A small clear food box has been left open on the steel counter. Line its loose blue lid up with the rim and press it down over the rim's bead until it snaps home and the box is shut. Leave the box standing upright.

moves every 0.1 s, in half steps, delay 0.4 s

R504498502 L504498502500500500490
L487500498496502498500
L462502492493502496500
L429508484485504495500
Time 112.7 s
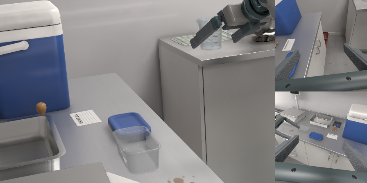C517 R571513643430543443441510580128e625533749 L546567560457553573588505548128e615599480

L403518480479506492500
L387528476476508490500
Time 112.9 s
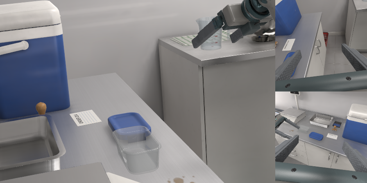C517 R571513643430544443441510580128e625533749 L546567560457554573588505548118e615599480

L379538474475510487500
L378546471473510486500
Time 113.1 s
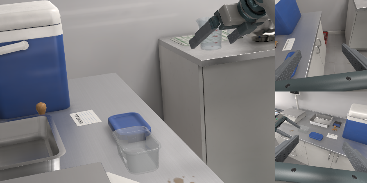C517 R571513643430544443441510580128e625533749 L543568560458555572588505547118e613598480

L379554472472508488500
L382562471472508488500
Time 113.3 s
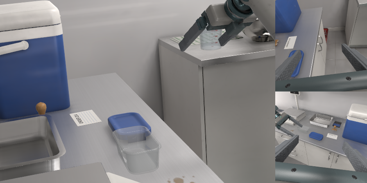C517 R571513643430544443442510580128e625533749 L533570558462561569590506544118e607589478

L386570473472508488500
L388576472472508488500
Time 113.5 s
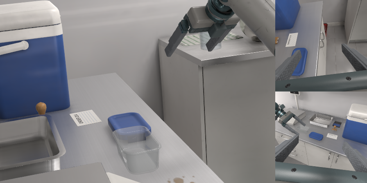C517 R571513643430544443441510580128e625533749 L523573556467567566591505541118e601581476

L393582472474510489500
L398590471474510489500
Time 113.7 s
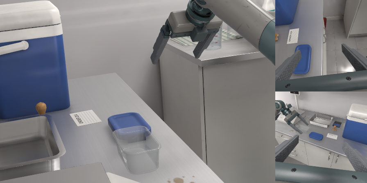C517 R571513643430544443441510580128e625533749 L514578554471573562592504538118e596572476

L405596472474508489500e412324558
L417592473476508490500e408350574
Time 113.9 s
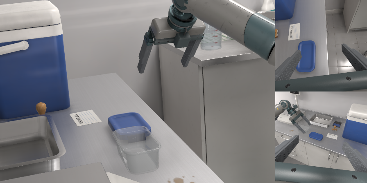C517 R571513643430544444442510580128e625533749 L505584552476578558594503535118e591562476

L432586479478506491500
L453566487483506494500
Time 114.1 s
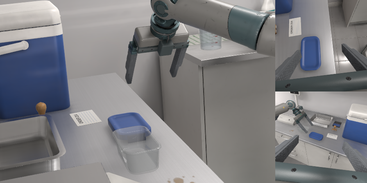C517 R571513643430544444442510580128e625533749 L499589551479581554595502532118e589556477

L473540495
hold
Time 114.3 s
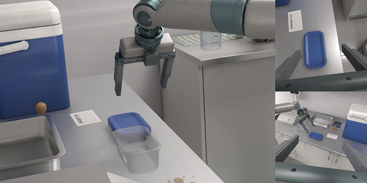C517 R571513643430544444442510580128e625533749 L490598547485586548596500529118e579537482

L500504500
hold
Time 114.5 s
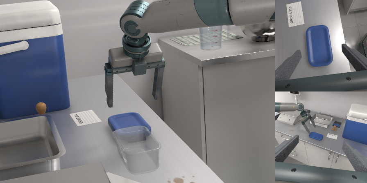C517 R571513643430544444442510580128e625533749 L486603546487589545596500528118e576532485

R504498500
hold
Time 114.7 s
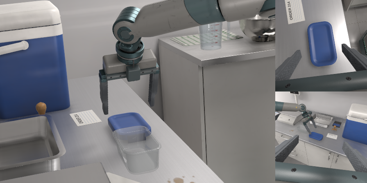C517 R571513643430544443442510580128e625533749 L484606546489590542596499527118e571529490

hold
L504496502
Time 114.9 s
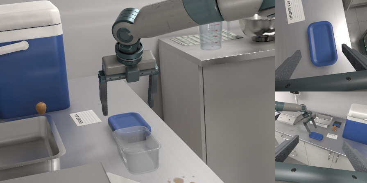C517 R571513643430544443441510580128e625533749 L484607546489590542596500527118e571528491

L506494501
L506492501
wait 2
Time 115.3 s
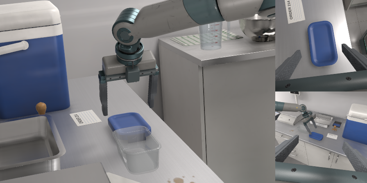C517 R571513643430544443441510580128e625533749 L484607546489590542596500527118e571528491

hold
L503528520
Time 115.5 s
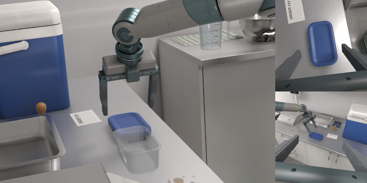C517 R571513643430544443441510580128e625533749 L484606546489590542596500527118e571528490

L502558537499498502500
L501582547
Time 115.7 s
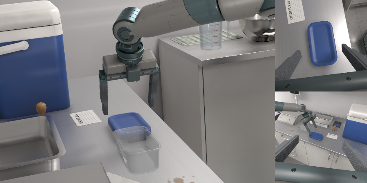C517 R571513643430544443441510580128e625533749 L484606546489590542596500527118e571528490

L496586547
L496572538
L497552528
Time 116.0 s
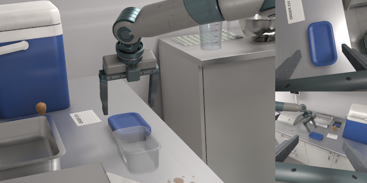C517 R571513643430544443441510580128e625533749 L484608547489590542596500527118e570528491

L501530516
hold
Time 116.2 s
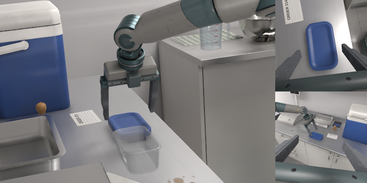C517 R571513643430544443441510580128e625533749 L484613550488590541596500527118e569528493

hold
L504498502502500501474
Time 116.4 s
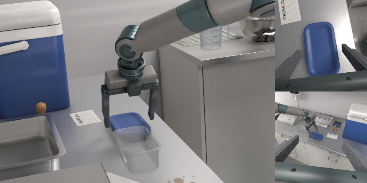C517 R571513643430544443442510580128e625533749 L483621554488590541596500527118e565529496

hold
hold
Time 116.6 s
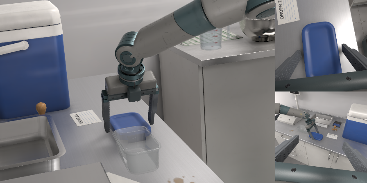C517 R571513643430544443441510580128e625533749 L483623555488590541596500527118e564529497

L503498499500500500500
hold
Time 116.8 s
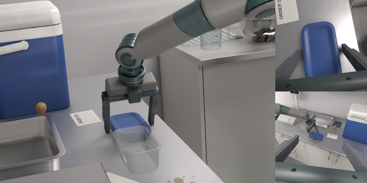C517 R571513643430544443441510580128e625533749 L483624555488590541596500528118e564529497

hold
L502480501
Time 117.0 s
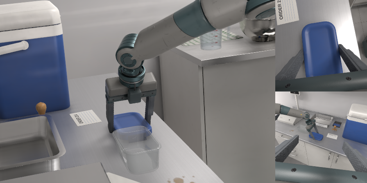C517 R571513643430544443441510580128e625533749 L483623555488590542596500528097e564529497

L502460501
L502432501
L504410497
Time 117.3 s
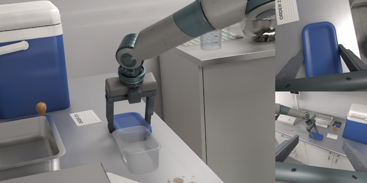C517 R571513643430544443441510580128e625533749 L483624555488590542596500528097e564529497

L507398477498500499500e522480482
L512398450496500498500e530492472
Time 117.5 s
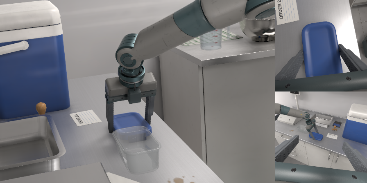C517 R571513643430544443441510580128e625533749 L483623555488590542596500528097e564529497

L516422416495500497500
L520452389495500497500
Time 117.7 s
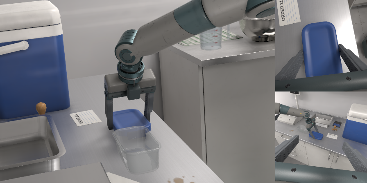C517 R571513643430544443441510580128e625533749 L482618555488590542596500528097e566527496

L522480372495500497500
L524496364493500496500
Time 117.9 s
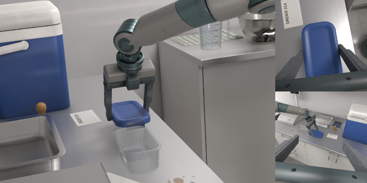C517 R571513643430544443441510580128e625533749 L483610554488590542596501528097e568526494

L523502362492500498500
L522504363492502498500
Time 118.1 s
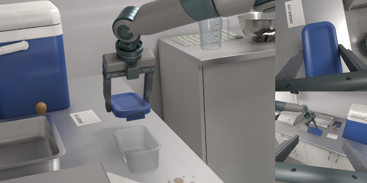C517 R571513643430543443441510580128e625533749 L483604547488591540596500528097e572527490

L521506374492502498500
L521508387
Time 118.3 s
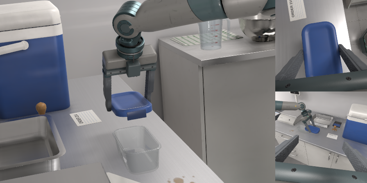C517 R571513643430544443441510580128e625533749 L485603540488591540596500528097e574529488

L517508410495500497500
L515508431
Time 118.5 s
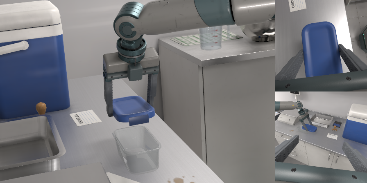C517 R571513643430544443441510580128e625533749 L486603527489592538596500528097e578535483

L511504456
hold
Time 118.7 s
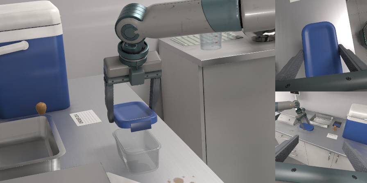C517 R571513643430544443441510580128e625533749 L487603519490592537596500527097e579536483

hold
hold
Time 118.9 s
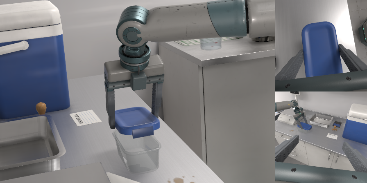C517 R571513643430544443441510580128e625533749 L489604511490593536596500527097e581539481

hold
hold
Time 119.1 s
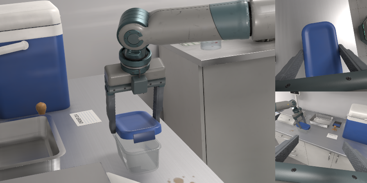C517 R571513643430544443441510580128e625533749 L489605506491593535596499527097e581540481

hold
hold
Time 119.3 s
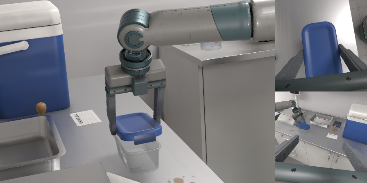C517 R571513643430544443441510580128e625533749 L489605506491593535596499527097e581540481

L505496503
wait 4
L506500501499500502500
L506506501496500503500
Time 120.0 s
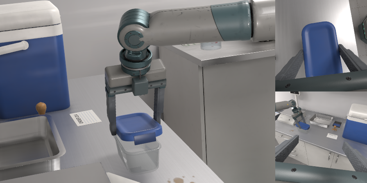C517 R571513643430544443441510580128e625533749 L489605506491593535596499527097e581540481

L506510501
L506512501
L506508496
L508506493
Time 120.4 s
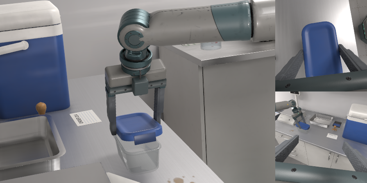C517 R571513643430544443441510580128e625533749 L489606506491593535596500527097e582541480

L507502490503500504500
L508502493504500509500
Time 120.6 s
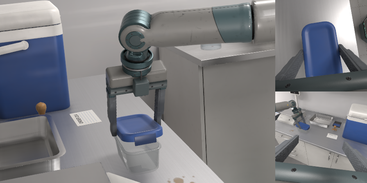C517 R571513643430544443441510580128e625533749 L490607506490594534596501527097e582542480

L507504495507500517500
L505506498510500521500
